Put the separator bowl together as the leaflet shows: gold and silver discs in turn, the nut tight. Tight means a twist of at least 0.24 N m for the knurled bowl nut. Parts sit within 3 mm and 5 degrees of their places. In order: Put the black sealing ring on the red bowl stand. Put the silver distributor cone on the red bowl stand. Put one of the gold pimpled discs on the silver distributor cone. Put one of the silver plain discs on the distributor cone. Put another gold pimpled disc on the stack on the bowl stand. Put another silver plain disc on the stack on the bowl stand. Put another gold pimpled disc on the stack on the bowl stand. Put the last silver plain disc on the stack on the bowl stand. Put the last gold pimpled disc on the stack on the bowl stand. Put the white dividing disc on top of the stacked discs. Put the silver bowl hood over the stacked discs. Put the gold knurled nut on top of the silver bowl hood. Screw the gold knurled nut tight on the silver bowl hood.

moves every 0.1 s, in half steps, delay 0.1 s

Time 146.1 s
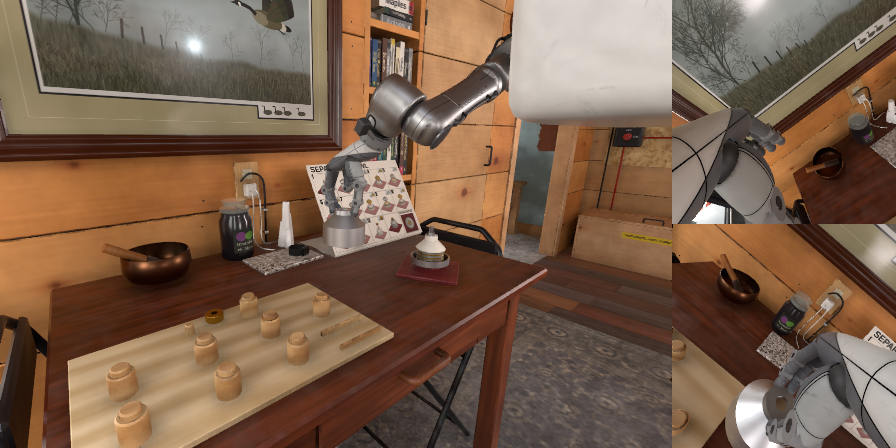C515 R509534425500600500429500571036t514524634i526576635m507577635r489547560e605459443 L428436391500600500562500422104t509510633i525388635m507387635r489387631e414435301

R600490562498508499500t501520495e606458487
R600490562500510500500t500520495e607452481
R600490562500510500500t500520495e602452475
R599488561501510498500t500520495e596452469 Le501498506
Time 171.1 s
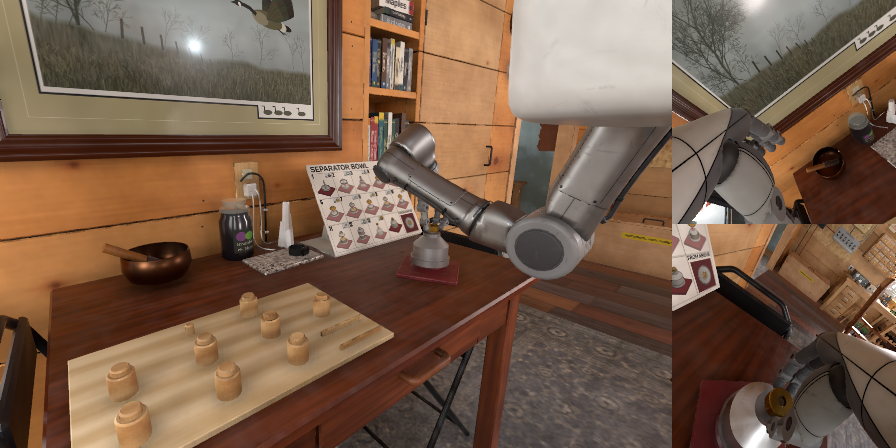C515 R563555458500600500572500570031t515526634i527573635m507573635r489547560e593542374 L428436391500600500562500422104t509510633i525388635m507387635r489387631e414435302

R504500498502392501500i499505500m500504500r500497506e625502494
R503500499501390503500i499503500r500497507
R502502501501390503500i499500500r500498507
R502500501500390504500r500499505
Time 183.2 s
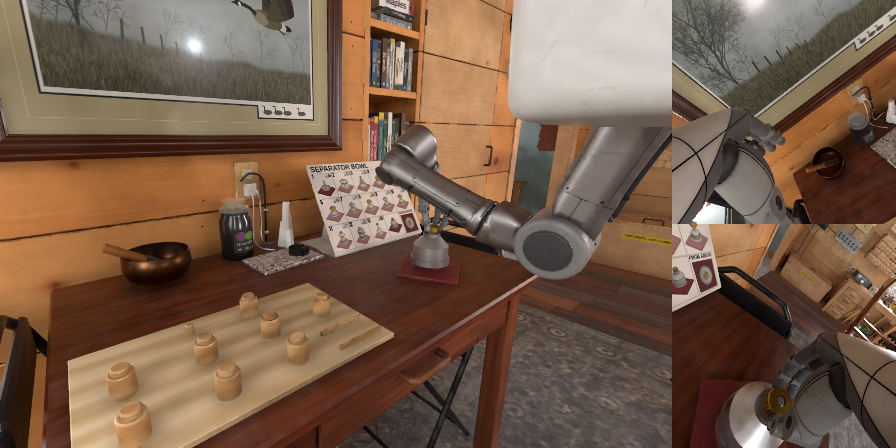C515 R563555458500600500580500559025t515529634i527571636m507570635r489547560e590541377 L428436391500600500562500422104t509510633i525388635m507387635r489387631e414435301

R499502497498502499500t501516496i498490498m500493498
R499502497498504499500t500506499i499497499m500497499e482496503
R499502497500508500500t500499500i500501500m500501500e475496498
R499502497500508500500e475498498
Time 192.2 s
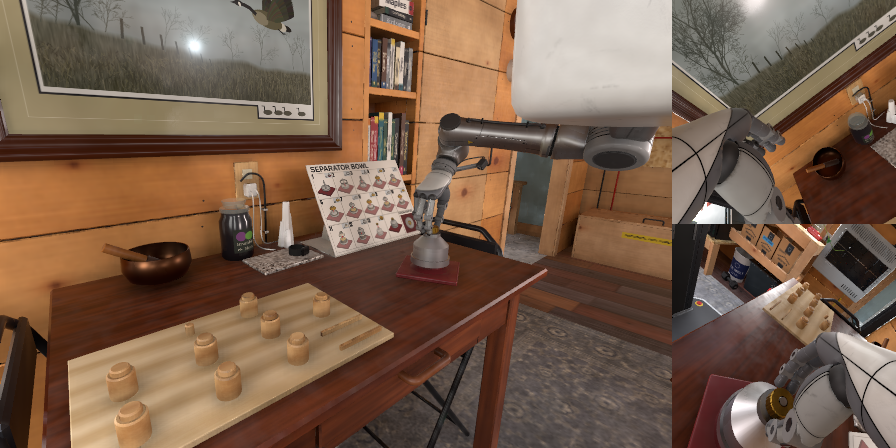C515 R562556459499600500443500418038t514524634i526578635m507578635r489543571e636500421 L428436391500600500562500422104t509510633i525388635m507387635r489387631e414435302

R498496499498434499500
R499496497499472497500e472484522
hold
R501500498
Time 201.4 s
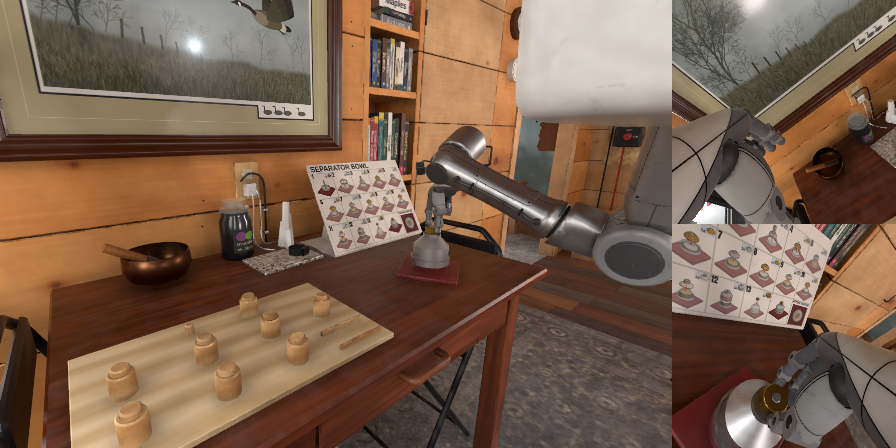C515 R565556458499600500513500599019t515532633i527572636m505561631r489546560e616541373 L429436391500600500562500422104t509510633i525388635m507387635r489387631e414435302

Rt504535485
Rt504535485
Rt502519494i498489497m501496498
Rt500501500i500499500m500499500
Rt500499500i500501500m500501500
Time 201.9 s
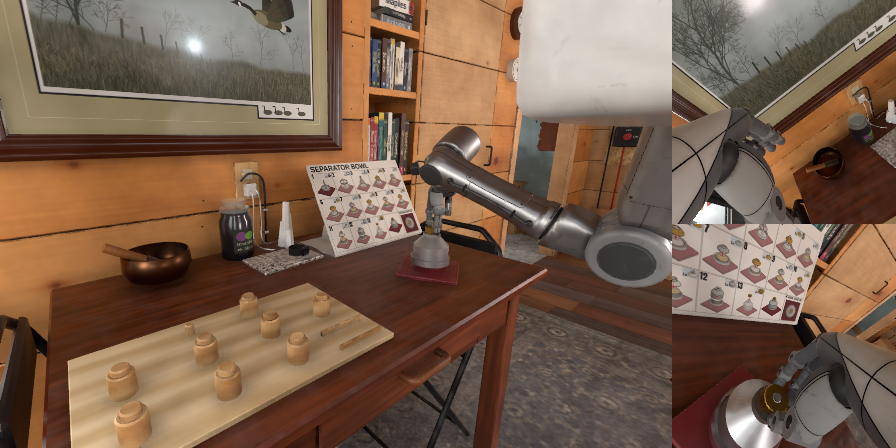C515 R565556458501600501515499599020t515531634i528573636m505562631r489547560e615541373 L429436391500600500562500422104t509510633i525388635m507387635r489387631e414435302

hold
Rt500501499i500501500m500501500
R489500498t500500499i500502500m500502500
Rt499497500i500505500m501507501
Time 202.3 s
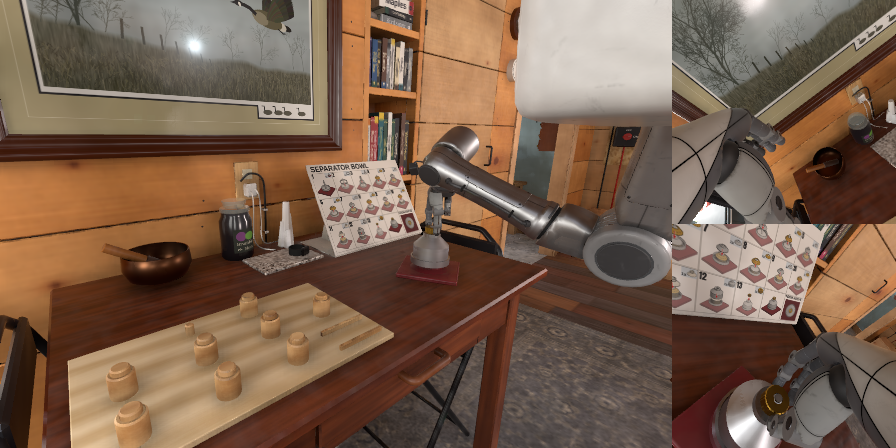C515 R564556459501600500515499599024t515528634i528574636m504563631r489547560e615541373 L428436391500600500562500422104t509510633i525388635m507387635r489387631e414435302

Rt499494500i499507500m501513503r500498505
Ri499504500m502517504
R494500498t500497501i499500500m502516504r500499506
Rm502505502r500499506
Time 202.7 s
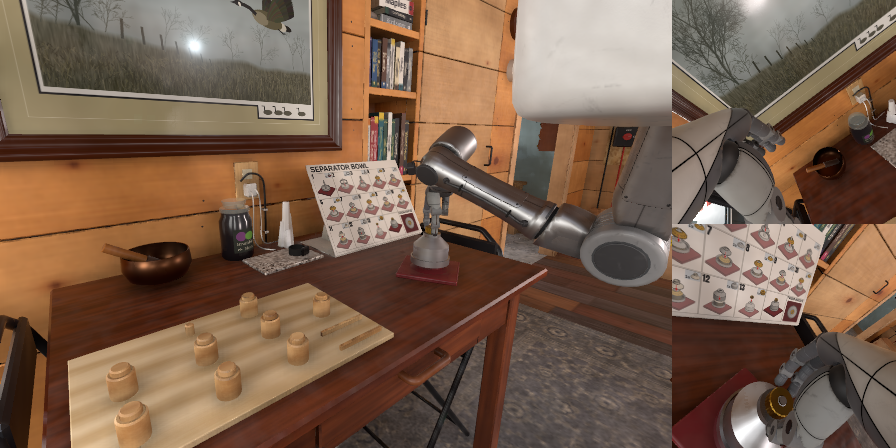C515 R562556459500600500515499599041t514523634i527580636m506580635r489545565e614541374 L428436391500600500562500422104t509510633i525388635m507387635r489387631e414435301

Rt500501500m501498500r500499505
Rt500501500i499499500r500498504
Rr500499502
hold
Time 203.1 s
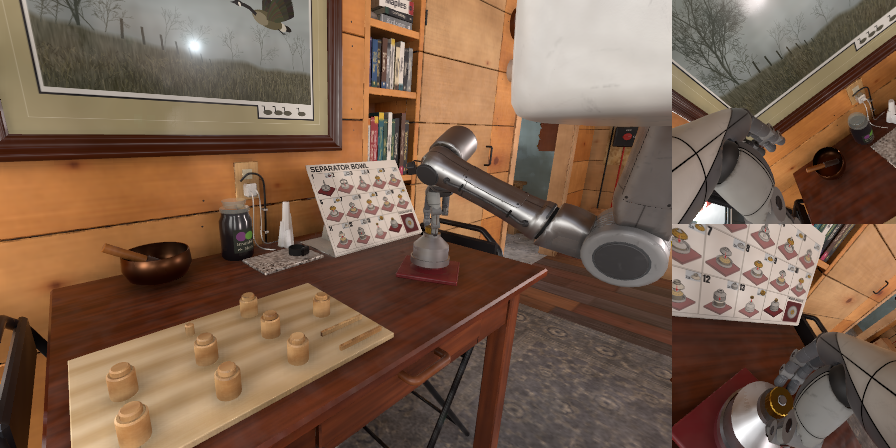C515 R563556458500600501515499599038t514524634i526578636m507578635r489543571e614541373 L428436391500600500562500422104t509510633i525388635m507387635r489387631e414435301

hold
Rt500502500i500497500m500499500
Rt501505500i500494500m500496500
Ri500494500m500496500
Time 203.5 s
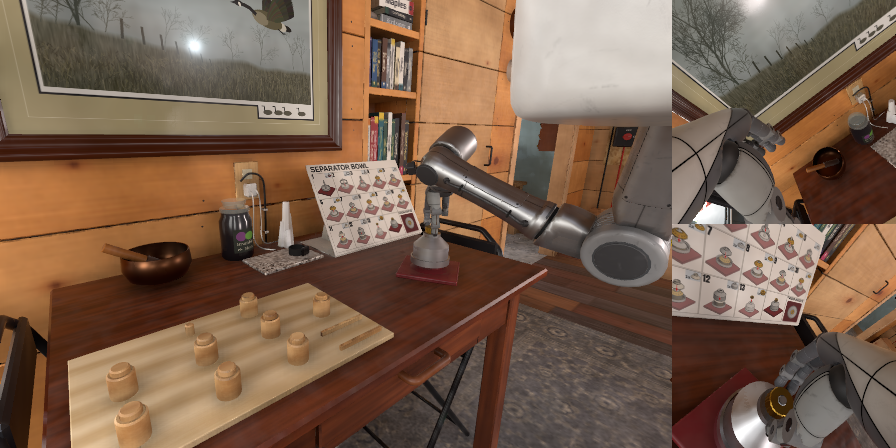C515 R563556458500600501515499599034t514525634i525575636m507577635r489543571e614541374 L428436391500600500562500422104t509510633i525388635m507387635r489387631e414435302

Rt501505500i500494500m500495500
Rt501504500i500499499m499500500
Rt500507498i499494498m500497499
Rt502522493i498488496m500490496r500501498
Rt504535486i498480494m500483493r500500497
R501502498500504500500t504534487r500500497
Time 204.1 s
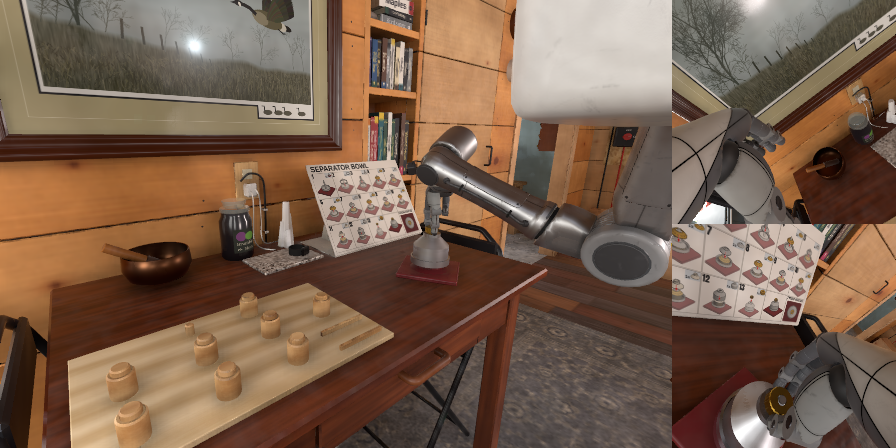C515 R563556458500600501515499599027t515530634i526572635m507574635r489544569e615541373 L428436391500600500562500422104t509510633i525388635m507387635r489387631e414435302

R498502499500522500500t502525491i498485496m499486495r500500497
R498502499500540500500t502525491i497486496r500500497
R497502498499552502500t503529489i496484495m499485494r500500497
R498502499498552499500t503533487i496483494m499484493r500500497
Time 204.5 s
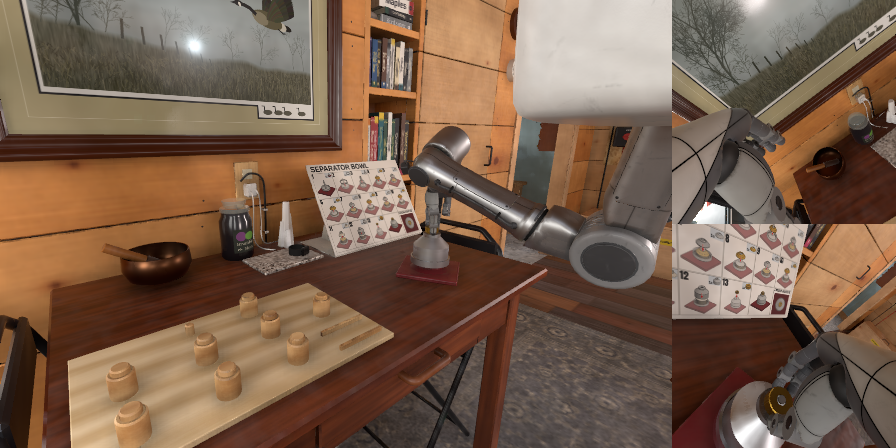C515 R563556458500600501537499593026t515530634i527571635m507574635r489544566e606542373 L428436391500600500562500422104t509510633i525388635m507387635r489387631e414435302

R501502498498534499500t504536485i496481494m499481492r500501497
Rt504536485r500501497
Rt504536485i497482494m500480491
R505502496500504500500t504535485r500501498
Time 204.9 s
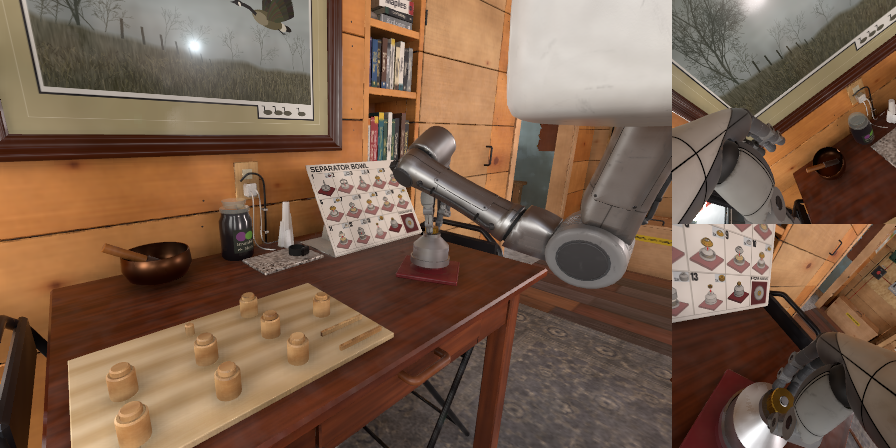C515 R562556459500600501549499587026t515531634i527570635m506575635r489545562e601542373 L428436391500600500562500422104t509510633i525388635m507387635r489387631e414435301

R504502498t504535485
Rt504535485m499479491r500501499
Rt503527491i496486496m499484494
Rt501510498i499495499m500494498
Rt500499500i500501500m500501500r500499500
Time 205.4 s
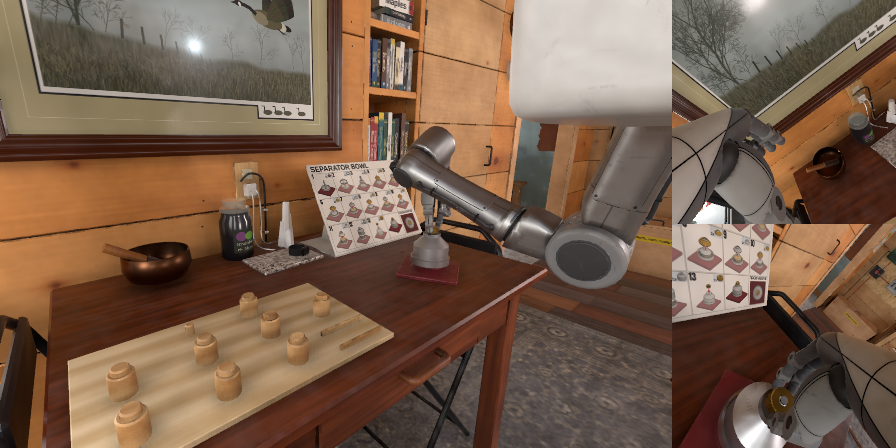C515 R562556459500600501550499586027t515530634i528570636m507575636r489546561e601542373 L428436391500600500562500422104t509510633i525388635m507387635r489387631e414435301

hold
Ri500501500m500502500
Rt500500499i500501500m500502500
Rt500498500i500502500m500504500
Rt499495500i499506500m500504500r500500503
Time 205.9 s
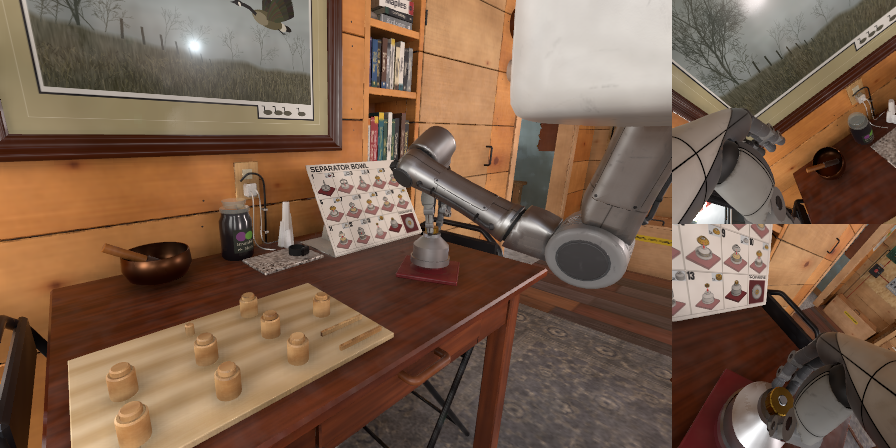C515 R562556458500600501551499586031t515528633i528573636m507578636r489545561e600542373 L428436391500600500562500422104t509510633i525388635m507387635r489387631e414435301

Rt499494501i498506500m500502500r500499506
Rt499497501i498503500m500499500r500500507
Rm500498500r500499506
Rt500501500m500498500r500499505
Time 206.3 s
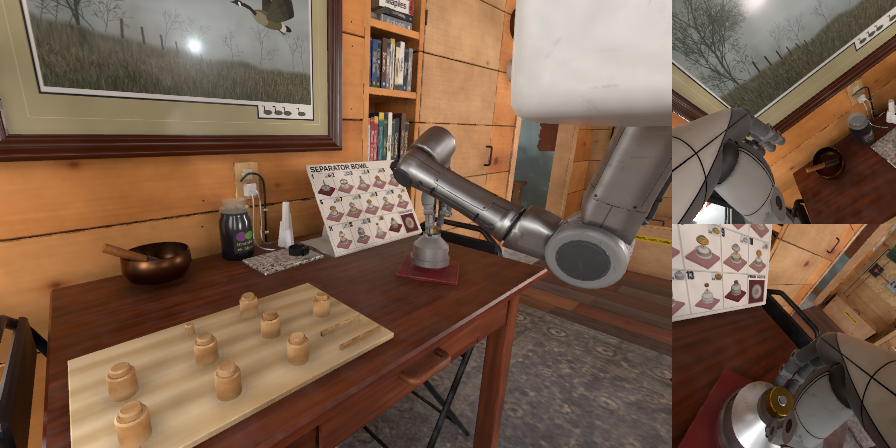C515 R562556458500600501551499586039t514523634i526578636m507579636r489544568e600542373 L428436391500600500562500422104t509510633i525388635m507387635r489387631e414435301

hold
Rr500500502
hold
hold
hold
R503500499
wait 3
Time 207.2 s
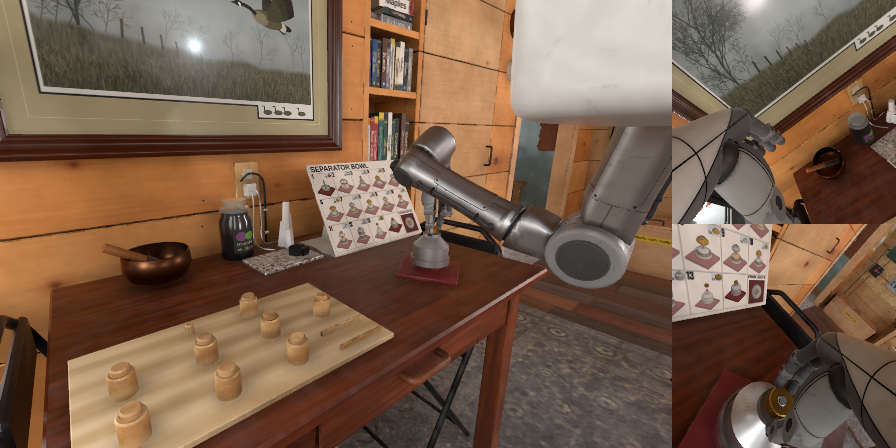C515 R563556459500600501551499586038t514524634i526578636m507578636r489543571e600542374 L428436391500600500562500422104t509510633i525388635m507387635r489387631e414435301

R501484498t500497500i500503500m500503500
R501462498t499493500i500506500m500506500
R503442499t498491500i500509500m500509500e486488536
R503430499t499492500i500508500m500508500e484484544
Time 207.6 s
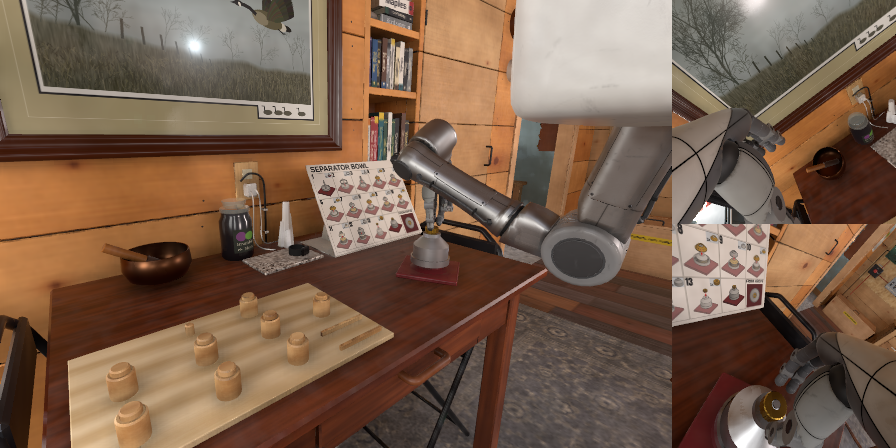C515 R563549458500600501551499586049t513518634i526583636m507584636r489543571e599542376 L428436391500600500562500422104t509510633i525388635m507387635r489387631e414435301

R501428498e480482546
R500434500e454486530
R500450500e439490513
R500464500e438492503
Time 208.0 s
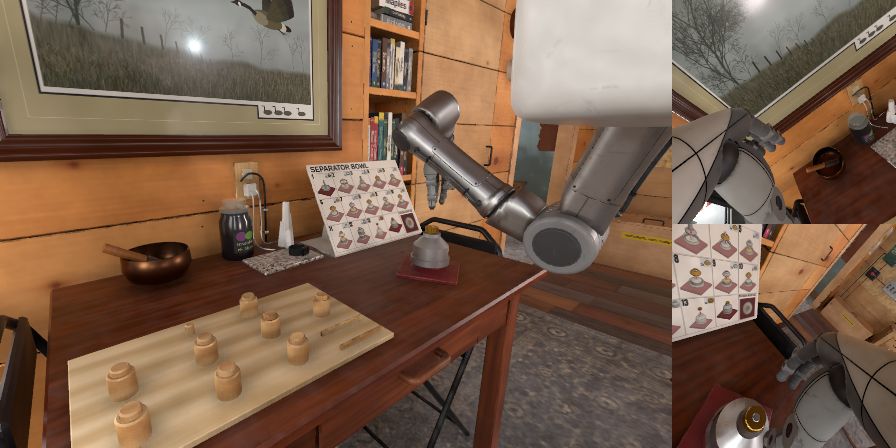C515 R563535459500600501551499586058t513514634i526588636m507588636r489543571e592539381 L428436391500600500562500422104t509510633i525388635m507387635r489387631e414435301

R501484498498500499500e460494503
R502496497
hold
hold
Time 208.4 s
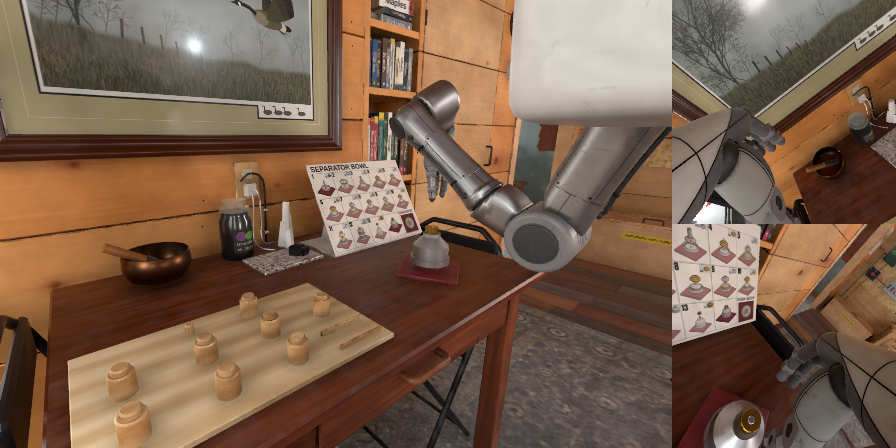C515 R563533458500600500551500586059t513514634i526588636m507588636r489543571e588539380 L428436391500600500562500422104t509510633i525388635m507387635r489387631e414435301

hold
hold
hold
hold
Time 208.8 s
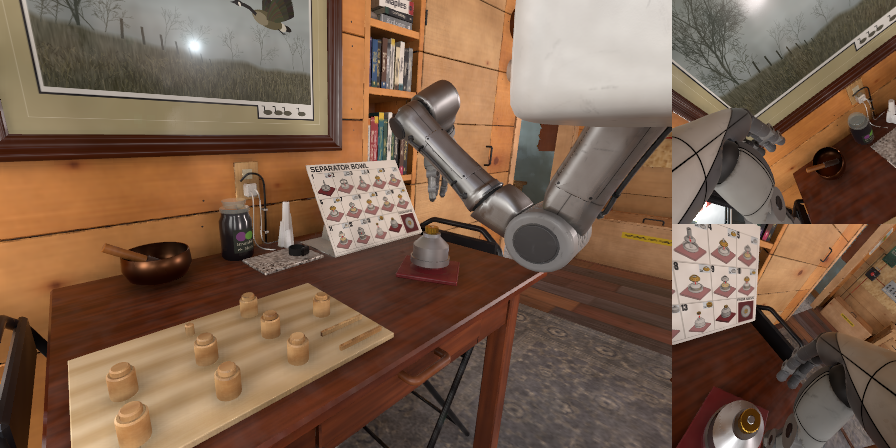C515 R563533458500600500551500586059t513514634i526588636m507588636r489543571e588539381 L428436391500600500562500422104t509510633i525388635m507387635r489387631e414435301

hold
hold
hold
hold
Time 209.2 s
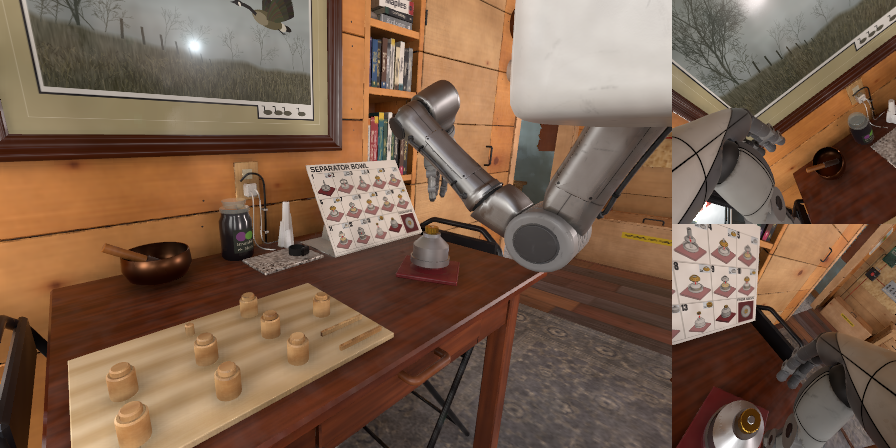C515 R563533458500600500551500586059t513514634i526588636m507588636r489543571e588539381 L428436391500600500562500422104t509510633i525388635m507387635r489387631e414435301

done
